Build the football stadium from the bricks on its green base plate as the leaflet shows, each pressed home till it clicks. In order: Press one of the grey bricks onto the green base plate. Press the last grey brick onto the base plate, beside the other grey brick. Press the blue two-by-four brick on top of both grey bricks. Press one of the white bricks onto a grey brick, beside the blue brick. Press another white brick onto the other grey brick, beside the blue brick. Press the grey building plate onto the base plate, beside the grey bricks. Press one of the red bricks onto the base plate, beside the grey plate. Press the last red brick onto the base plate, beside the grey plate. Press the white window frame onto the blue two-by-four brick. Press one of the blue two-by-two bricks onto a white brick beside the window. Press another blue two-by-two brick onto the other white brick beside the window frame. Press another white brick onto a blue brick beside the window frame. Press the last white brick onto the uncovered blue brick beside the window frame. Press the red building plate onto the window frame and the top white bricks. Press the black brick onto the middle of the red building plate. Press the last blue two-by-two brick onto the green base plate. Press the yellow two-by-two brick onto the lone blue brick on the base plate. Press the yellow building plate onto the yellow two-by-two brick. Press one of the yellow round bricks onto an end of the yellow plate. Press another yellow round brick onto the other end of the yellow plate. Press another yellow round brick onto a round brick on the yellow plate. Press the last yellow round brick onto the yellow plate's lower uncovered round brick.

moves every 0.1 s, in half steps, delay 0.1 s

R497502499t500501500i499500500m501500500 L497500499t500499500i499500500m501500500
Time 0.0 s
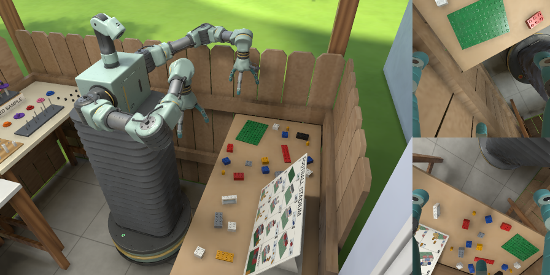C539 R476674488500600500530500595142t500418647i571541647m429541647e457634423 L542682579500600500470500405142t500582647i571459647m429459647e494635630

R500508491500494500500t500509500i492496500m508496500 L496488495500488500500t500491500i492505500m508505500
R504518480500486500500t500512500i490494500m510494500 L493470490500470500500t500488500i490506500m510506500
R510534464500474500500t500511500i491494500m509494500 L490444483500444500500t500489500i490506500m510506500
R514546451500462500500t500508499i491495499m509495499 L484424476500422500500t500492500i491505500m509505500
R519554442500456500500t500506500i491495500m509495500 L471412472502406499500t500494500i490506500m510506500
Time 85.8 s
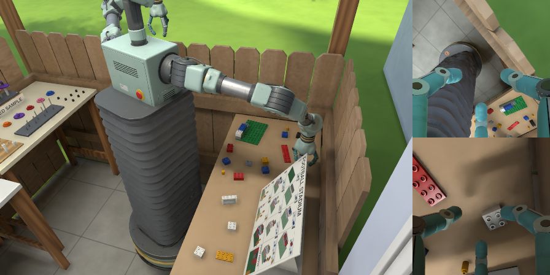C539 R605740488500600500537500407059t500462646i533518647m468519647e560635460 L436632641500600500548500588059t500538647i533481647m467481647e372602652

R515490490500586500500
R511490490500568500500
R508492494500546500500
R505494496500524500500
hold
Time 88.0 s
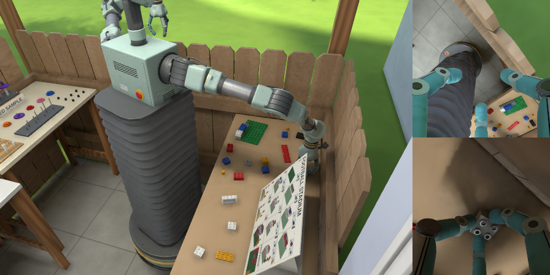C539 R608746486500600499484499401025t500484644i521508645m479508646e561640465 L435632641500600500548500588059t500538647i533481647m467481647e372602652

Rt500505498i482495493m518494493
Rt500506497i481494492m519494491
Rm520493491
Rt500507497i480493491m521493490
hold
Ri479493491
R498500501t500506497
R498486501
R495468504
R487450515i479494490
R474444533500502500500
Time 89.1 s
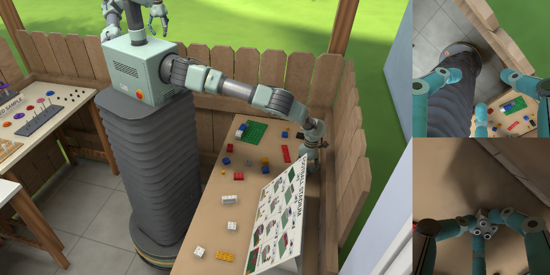C539 R608745486500600500484500401024t500485643i521508645m479507645e561639464 L436632641500600500548500588059t500538647i533481647m467481647e372602652

R450452571500506500500
R428464605498510501500e505474506
R414478630498514501500e514484529
R409484639498514501500m522494490
R408490637498514501500
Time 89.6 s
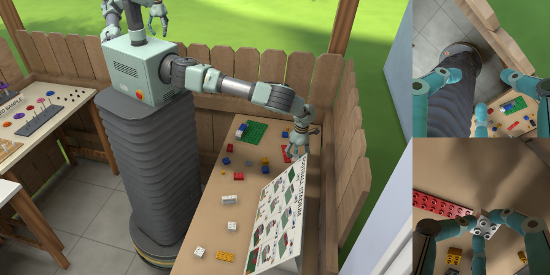C539 R598735502500600499479499402024t500485643i521508645m479507645e561633462 L435632640500600500548500588059t500538647i533481647m467481647e372602652

R408490637498514501500
R407490635498514501500
R408490637498514501500
R406490638500514500500e522508611
R408490637498514501500
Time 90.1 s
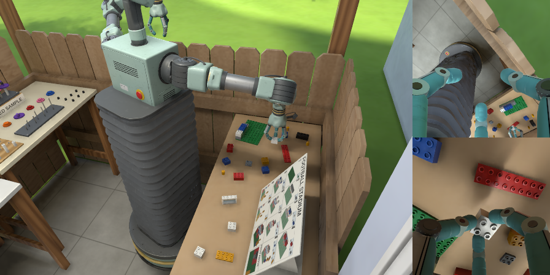C539 R578733532499600498469498405024t500485643i521508645m479507645e565634477 L436632641500600500548500588059t500538647i533481647m467481647e372602652

R408490637500514500500
R408490637499514503500i478494490
R407496635499514503500
R412500631498514501500
R430510600
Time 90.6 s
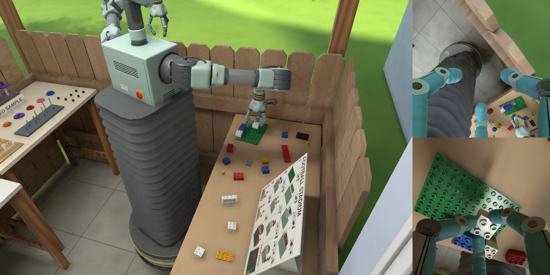C539 R559730562498600497459496409024t500485643i521508645m479507645e567637503 L436632641500600500548500588059t500538647i533481647m467481647e372602652

R454518566500506500500m522495490
R478518528i478495490
hold
R499504498502500499500
hold
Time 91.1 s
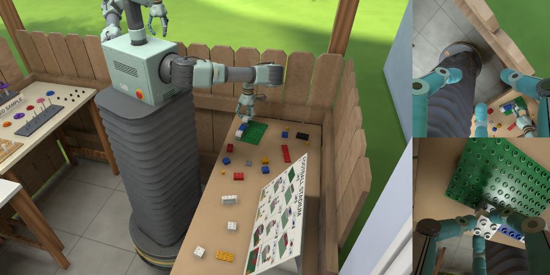C539 R549733577498600496455495411024t500485643i521508645m479508645e564641518 L435632641500600500548500588059t500538647i533481647m467481647e372602652

hold
R500508496499498498500
R499514494496496497500
R498524492
R497530495
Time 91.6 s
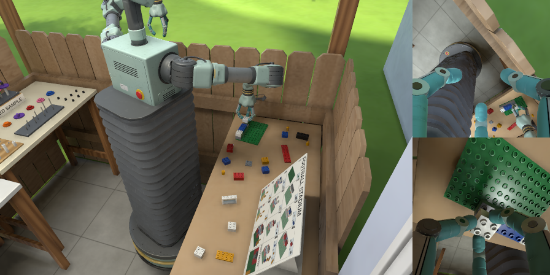C539 R549734576499600496456496410024t500485643i521508646m479508645e564642519 L435632641500600500548500588059t500538647i533481647m467481647e372602652

R498530496
R496524497
R499514498i478495489
R498508496
R496504497
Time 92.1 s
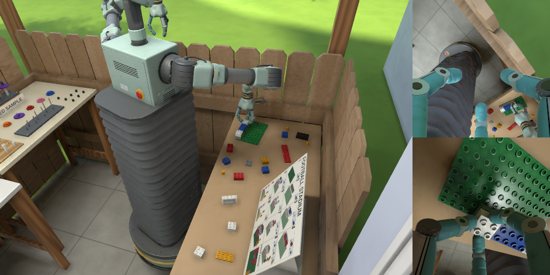C539 R549739576499600495457495410024t500485643i521508645m479508645e563645520 L435632641500600500548500588059t500538647i533481647m467481647e372602652

hold
R496504495
R497504493i478495490
R498504492
R501506493
R503504496m523496490
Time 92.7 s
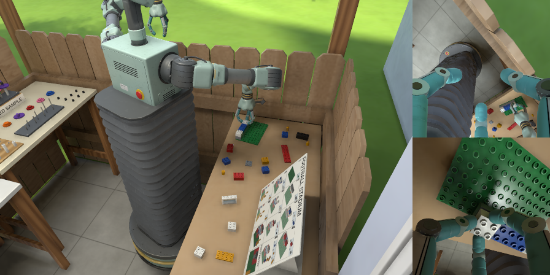C539 R548739575499600495457495410024t500485643i521508645m479508645e563645519 L435632641500600500548500588059t500538647i533481647m467481647e372602652

R504504498
R503504501t500505498
R501504502
R498504501
R496504497
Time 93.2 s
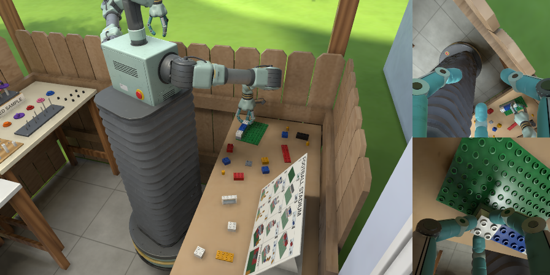C539 R549739575499600495456495410024t500485643i521508645m479508645e563645519 L435632641500600500548500588059t500538647i533481647m467481647e372602652

R496506497500500500500
hold
R498508496
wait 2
R498510496
R498516496
R498518496
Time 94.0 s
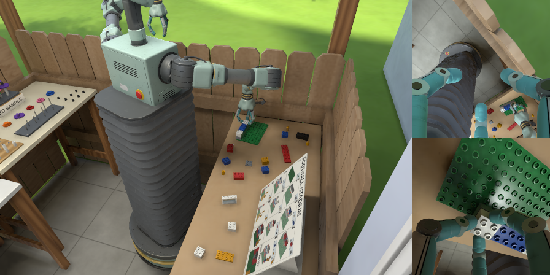C539 R549739575499600495456495410024t500485643i521508645m479508645e563645520 L435632641500600500548500588059t500538647i533481647m467481647e372602652

R498518496
R498516496i477495490
hold
R498518496
Rt500504498
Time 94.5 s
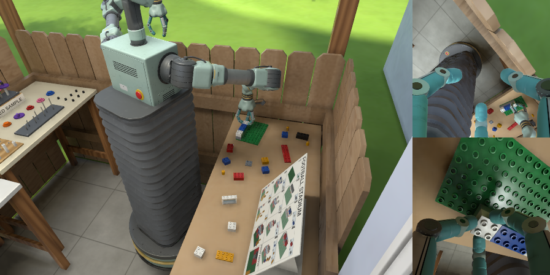C539 R549740575499600495456495410023t500486643i521509645m480508645e563646520 L435632641500600500548500588059t500538647i533481647m467481647e372602652

R498518496t500506497i480492491m520492491
R498518496
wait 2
R498514496t500503499i489496496m511496496 L501500497t500497499i496502499m504502499
R498510496t500499500i499500500m501500500 L501498497t500491498i488507497m512507497
R498508496t500498500i501501500m499501500 L501496497t500496499i495503499m505503499
Rt500497500i502502500m498502500 Lt500490498i488507496m512507496
Rt500496500i502502500m497502500 L498498496t500503501i505497501m495497501
